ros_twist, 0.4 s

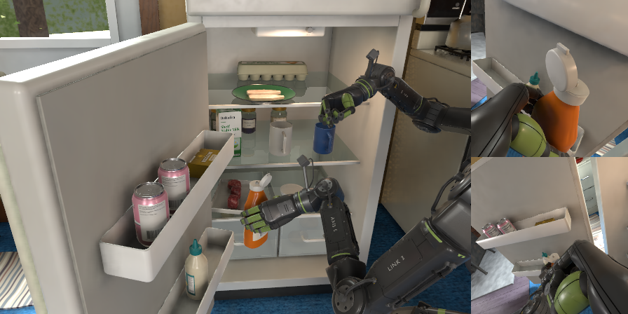R 431 16 883, -31 80 -52, 94 32 -8, 0, tips 21 44 80, 17 48 125, 6 43 74, -10 41 66, -23 39 60. L 562 170 630, 80 -13 -58, -18 -98 -3, 70, tips 15 1 125, 20 -82 125, 4 -85 125, -13 -83 121, -27 -80 109. Camera 12 910 1237, 58 -69 -43, -77 -64 0

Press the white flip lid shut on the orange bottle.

right_twist: {linear: {x: -0.006, y: 0.062, z: -0.064}, angular: {x: -0.12, y: -0.19, z: 0.63}}
right_gripper: {position: 0.000}
right_thumb: {thumb_x: 0.000, thumb_y: 0.000, thumb_z: 0.000}
right_index: {index_x: 0.000, index_y: 0.000, index_z: 0.000}
right_middle: {middle_x: 0.000, middle_y: 0.000, middle_z: 0.000}
right_ring: {ring_x: 0.000, ring_y: 0.000, ring_z: 0.000}
right_little: {little_x: 0.000, little_y: 0.000, little_z: 0.000}
left_twist: {linear: {x: -0.126, y: -0.139, z: 0.026}, angular: {x: -0.02, y: 0.01, z: -0.69}}
left_gripper: {position: 0.055}
left_thumb: {thumb_x: -0.002, thumb_y: 0.002, thumb_z: -0.001}
left_index: {index_x: 0.000, index_y: 0.000, index_z: 0.000}
left_middle: {middle_x: 0.000, middle_y: 0.000, middle_z: 0.000}
left_ring: {ring_x: 0.000, ring_y: 0.000, ring_z: 0.000}
left_little: {little_x: 0.000, little_y: 0.000, little_z: 0.000}
